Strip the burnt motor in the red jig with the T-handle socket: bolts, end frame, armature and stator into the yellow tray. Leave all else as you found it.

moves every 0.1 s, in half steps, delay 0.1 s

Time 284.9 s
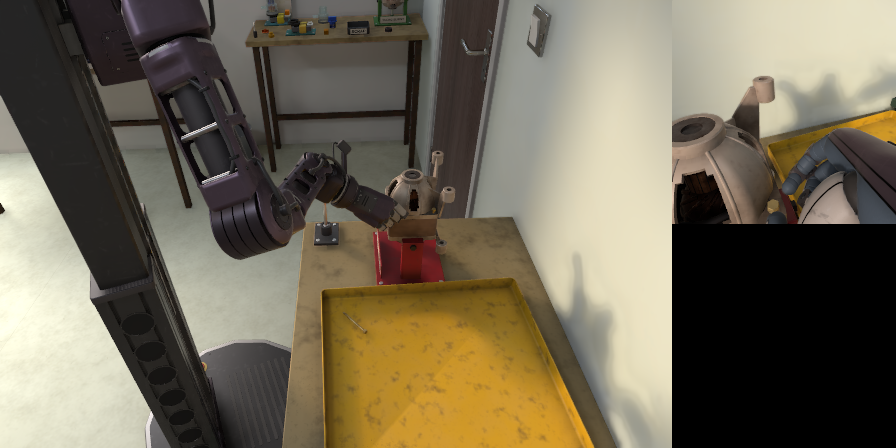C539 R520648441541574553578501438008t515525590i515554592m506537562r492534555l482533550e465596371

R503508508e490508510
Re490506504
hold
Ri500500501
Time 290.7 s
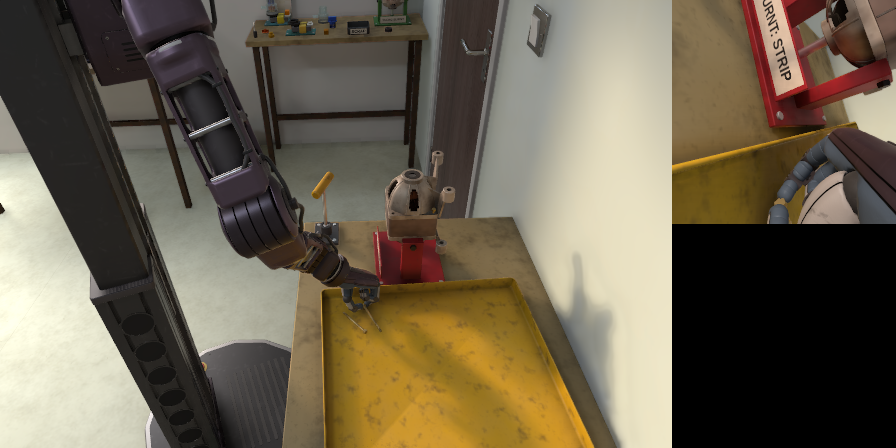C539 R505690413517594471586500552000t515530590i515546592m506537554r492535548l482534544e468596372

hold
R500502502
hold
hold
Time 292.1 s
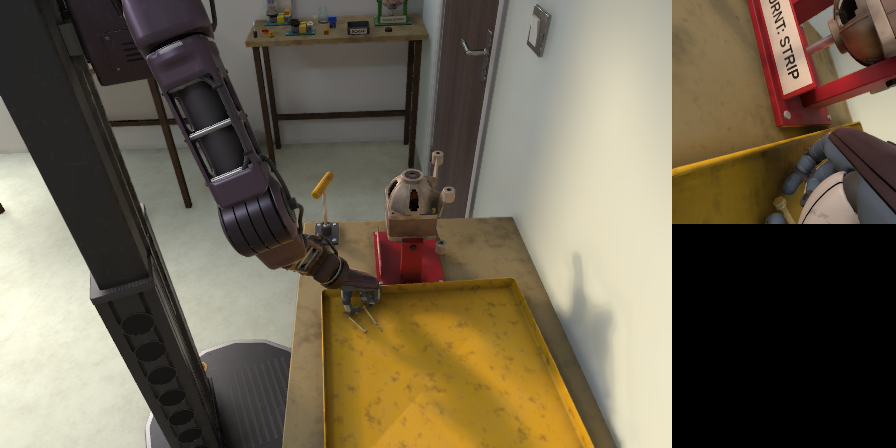C539 R505691413517594471586500552009t515524591i515555591m506537559r492535552l482532547e468596373

R498482502r500500502l500500501
R500468500l500500501
R500456500l500500502
R498458500r500499501e514480473
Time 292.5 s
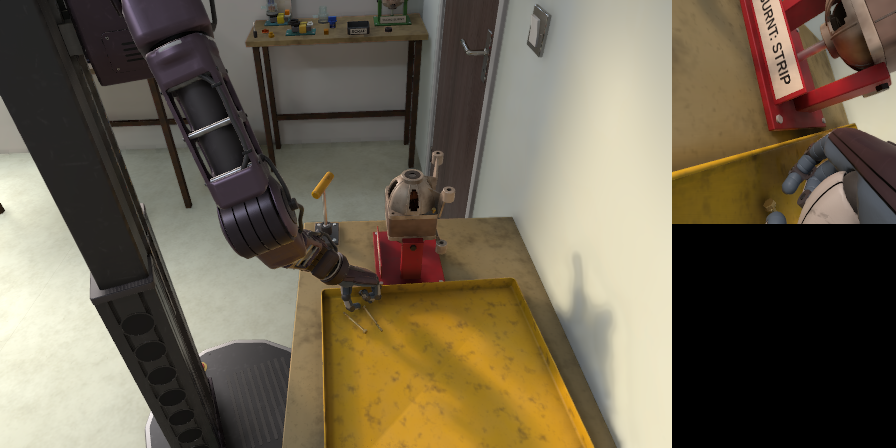C539 R505686414517594471586500552008t515525591i515555592m506536562r492535554l482532548e469593368

R498478500
R500494502
Rr500499501
hold
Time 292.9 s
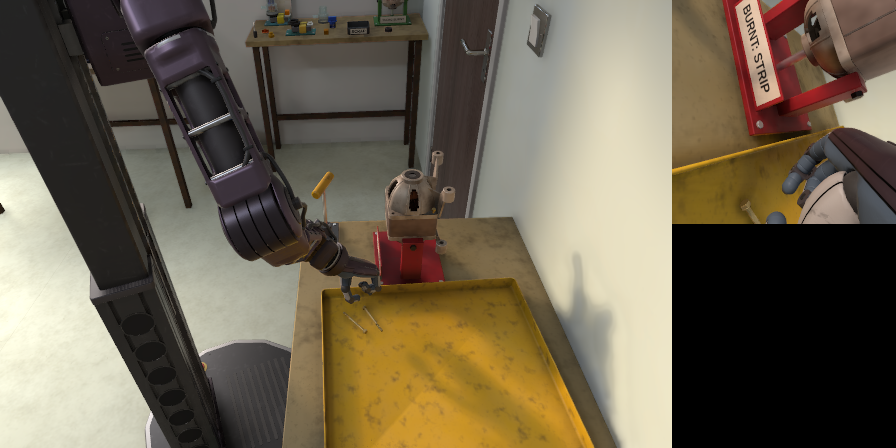C539 R504682413517594471586500552008t515525591i515555592m506536562r492534555l482532550e470592367

Ri500500501
Rt500495505i499507508
Rt500483513i498519513
Rt500474513i498527511
Rt499473507i500522504
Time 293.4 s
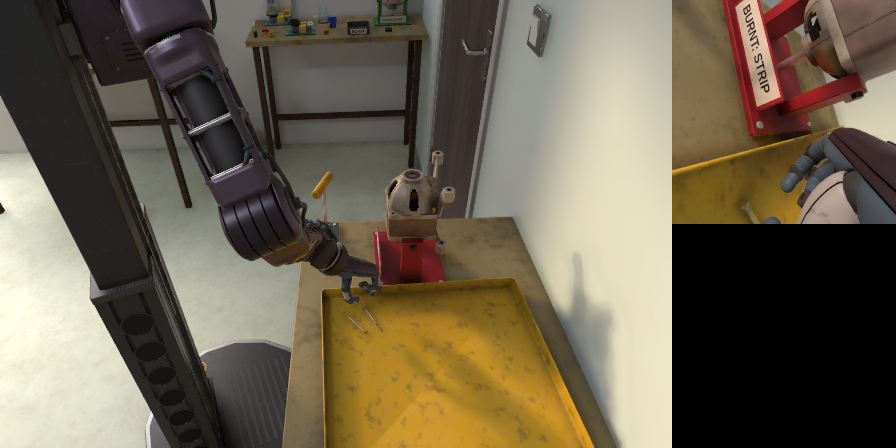C539 R504682413517594471586500552026t515514600i513569603m506536562r492533556l482532550e470592367

Rt498482501i500515499
Rt498491498
Rt499496499
Ri500501500
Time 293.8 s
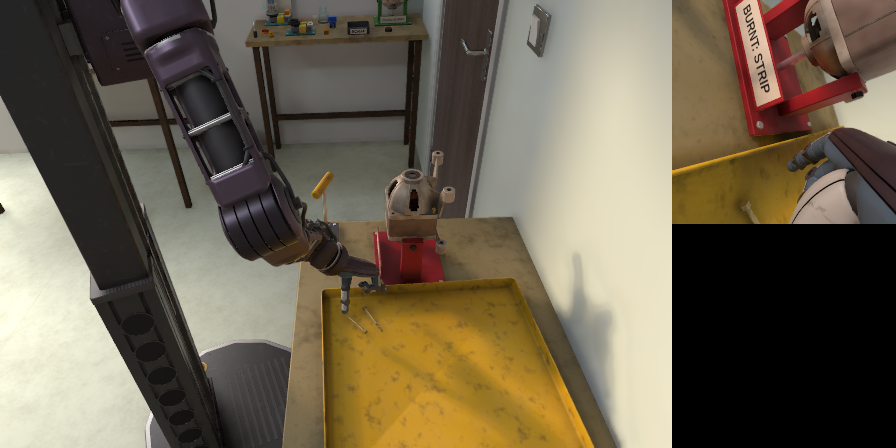C539 R504682413517594471586500552058t513491604i513589604m506536562r492533556l482532550e470592367

hold
Rt500503501i500496501
R500492502t500504501i500495501
R500482502502504502500t500504501i500495501
R504466501505508503500t500506501i500494501
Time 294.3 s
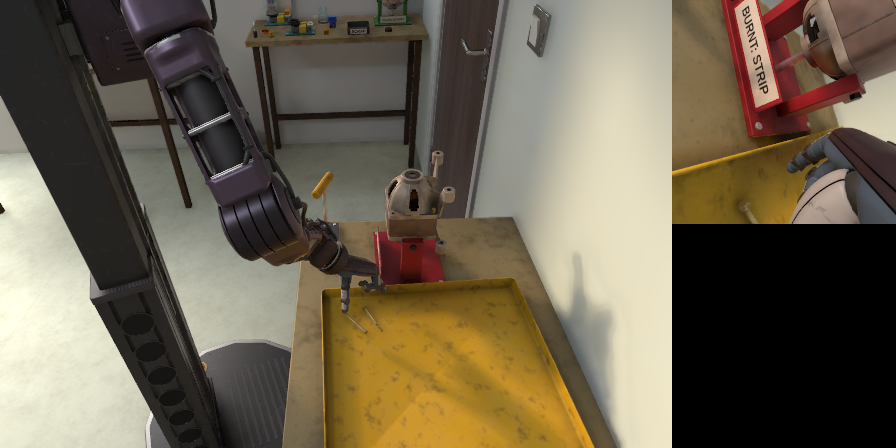C539 R504680414517594472586500551054t513493604i513584605m506536562r492533556l482532550e470591366

R509448505507514503500t500503501i500496501
R516430509511518504500t500512502i500487502m500500499r500501499
R525416514513522506500t500503500i500499500m500500501r500501500
R534406519513526506500t500511501i501489501m500500499r500500499l500501499e530466476
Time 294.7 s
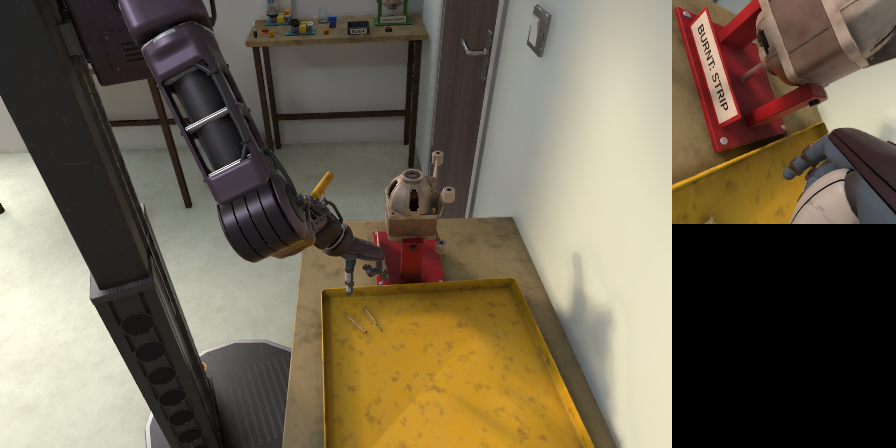C539 R508666415510597477592500540041t513502606i513575607m506536562r492534555l482532550e473586360

R539402524515526506500t501523499i502477498m500500498r500500497l501501498e534468484
R543404525515526506500t500496499i500503499m500500501r500500501l500500501e531470489
R543402525515528506500t499490498i499510498e528474495
R541408527515526504500t499485498i499518499r500500502e529480503
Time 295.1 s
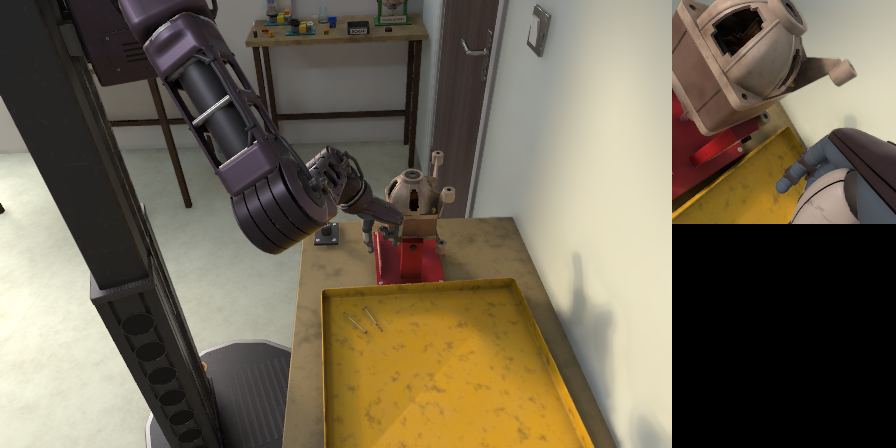C539 R516645420502599487598500520036t513506606i513572606m506536562r492534555l482533550e480579357

R540414532514524502500e530486511
R529436542513518502500e558466520
R519462537508510501500e588434529
R517478529504508499500e591422533
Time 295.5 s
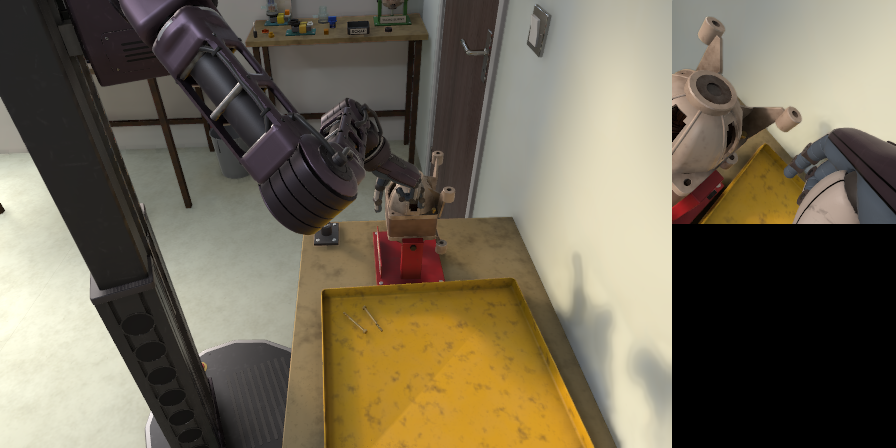C539 R523631428500600496600500507046t512499604i513580605m506536563r492534556l482533550e492571362

R517482526502508500500e573432536
R517482540502506502500e564444552
R519484564504506501500e562454575
R519488578504506499500e553466586
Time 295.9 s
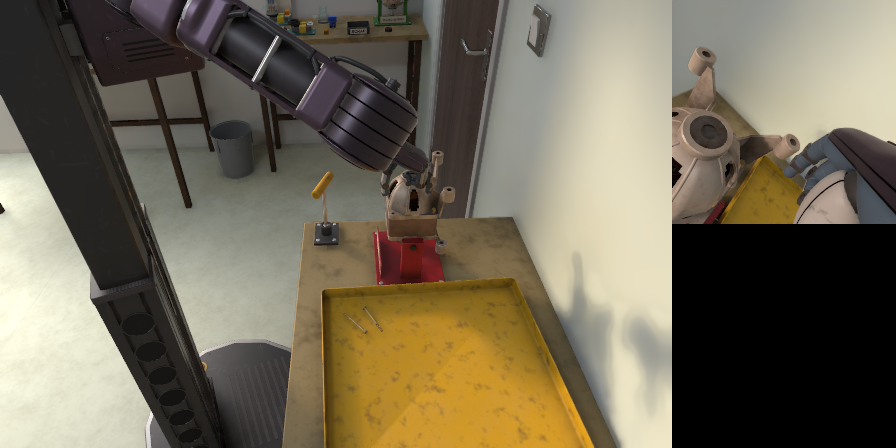C539 R527628437500600499600500502046t512499604i513580605m506536563r492534556l482533550e507559373

R519496578502504500500e536484581
R515506566502502500500e522496569
R510516549502502500500e514498556
R505524530e509498543
